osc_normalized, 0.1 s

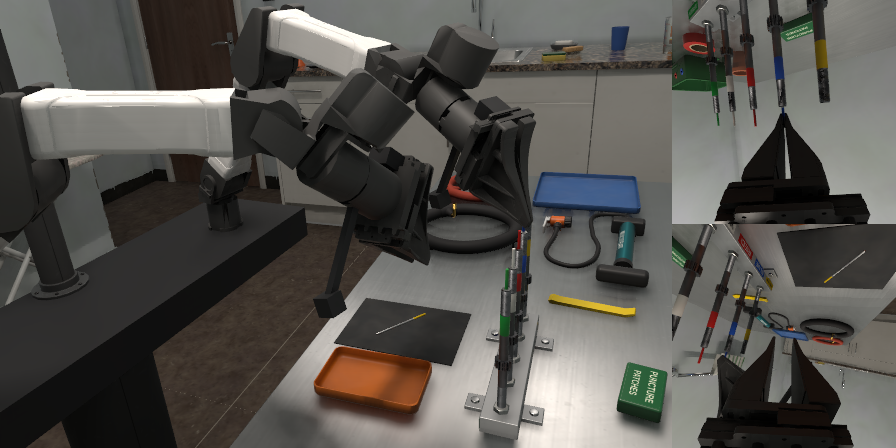R 549 90 149, 29 73 -62, -95 26 -14, 20. L 658 155 187, 78 -42 -46, 47 88 0, 2. Camera 773 -459 449, -47 79 -39, 87 48 -8

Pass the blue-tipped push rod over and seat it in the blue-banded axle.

[0.000, 0.000, 0.000, 0.000, 0.000, 0.000, 0.47, 0.000, 0.000, 0.000, 0.000, 0.000, 0.000, 0.48]
